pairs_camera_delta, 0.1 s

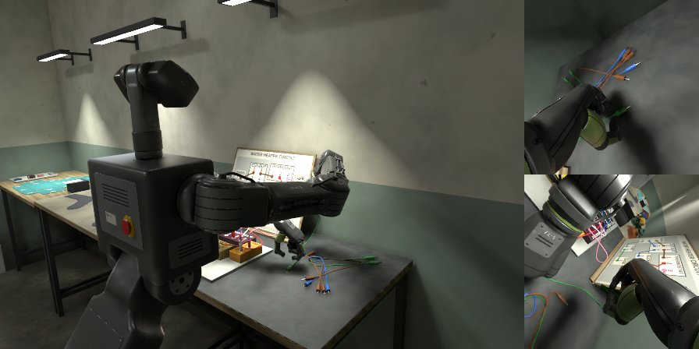R 166 129 1286, 18 89 42, -84 -8 53, 3, tips 17 32 106, 19 54 108, 7 45 63, -10 43 56, -22 41 51. L 87 285 1184, -11 96 26, -92 -20 34, 11, tips 17 -28 106, 18 -66 107, 6 -43 74, -10 -40 66, -21 -39 60. Base. Camera 564, -4 -98 -21

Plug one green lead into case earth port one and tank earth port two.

R: position x=+1 y=+0 z=+0 grip=-3 thumb thumb_x=+0 thumb_y=+2 thumb_z=-1 index index_x=+1 index_y=-6 index_z=-3 middle middle_x=+0 middle_y=+0 middle_z=+0 ring ring_x=+0 ring_y=+0 ring_z=-1 little little_x=+0 little_y=+1 little_z=+0 | L: position x=+9 y=+23 z=+0 rotation rx=+0.3 ry=+3.2 rz=+0.9 grip=+1 thumb thumb_x=+0 thumb_y=+1 thumb_z=+0 index index_x=+0 index_y=+0 index_z=+0 middle middle_x=+0 middle_y=-1 middle_z=+0 ring ring_x=+0 ring_y=+0 ring_z=-1 little little_x=+0 little_y=+0 little_z=+0 | base forward=+0 left=+0 turn_left=+0.0
